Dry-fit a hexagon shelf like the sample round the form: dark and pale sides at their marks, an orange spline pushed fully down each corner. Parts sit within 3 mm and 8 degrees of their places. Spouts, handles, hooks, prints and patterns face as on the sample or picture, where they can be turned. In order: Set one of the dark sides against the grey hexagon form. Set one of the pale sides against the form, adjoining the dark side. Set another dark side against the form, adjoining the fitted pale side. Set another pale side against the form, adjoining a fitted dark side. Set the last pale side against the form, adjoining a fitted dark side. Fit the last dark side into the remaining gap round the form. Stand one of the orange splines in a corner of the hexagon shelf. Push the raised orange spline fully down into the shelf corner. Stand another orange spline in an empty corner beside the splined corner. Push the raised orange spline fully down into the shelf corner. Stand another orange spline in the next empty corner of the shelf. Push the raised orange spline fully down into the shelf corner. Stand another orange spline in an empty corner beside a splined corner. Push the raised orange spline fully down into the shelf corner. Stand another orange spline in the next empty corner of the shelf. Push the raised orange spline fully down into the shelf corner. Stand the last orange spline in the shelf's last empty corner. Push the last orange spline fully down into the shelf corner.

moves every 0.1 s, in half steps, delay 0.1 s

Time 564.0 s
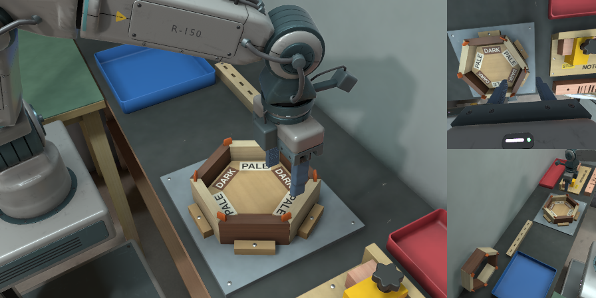C543 R516627369501600500545500411061e431546363

hold
hold
hold
hold
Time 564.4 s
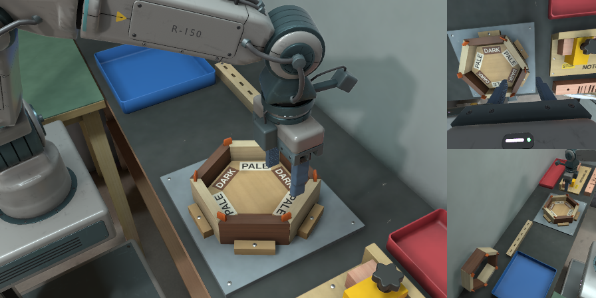C543 R516627369501600500545500411061e431546363

hold
hold
hold
hold
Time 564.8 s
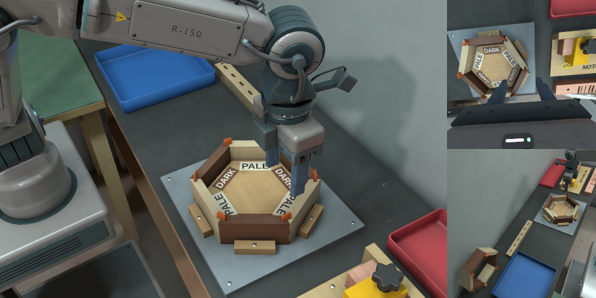C543 R516627369501600500545500411061e431546363

done
